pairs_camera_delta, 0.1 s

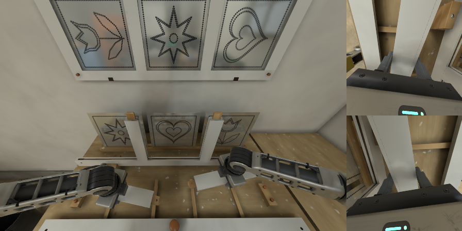R 233 277 524, 9 66 74, 18 72 -67, 56. L -220 318 480, -9 66 74, 17 -72 67, 56. Base. Head 0 38. Camera 1370, 0 -79 -61

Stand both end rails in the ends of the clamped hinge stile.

R: position x=+25 y=-10 z=-5 rotation rx=+6.3 ry=-1.5 rz=-7.3 grip=-10 | L: position x=-22 y=-15 z=+4 rotation rx=+6.5 ry=+1.6 rz=+6.9 grip=-10 | base forward=+0 left=+0 turn_left=+0.0 | head pan=-0.1 tilt=+0.2
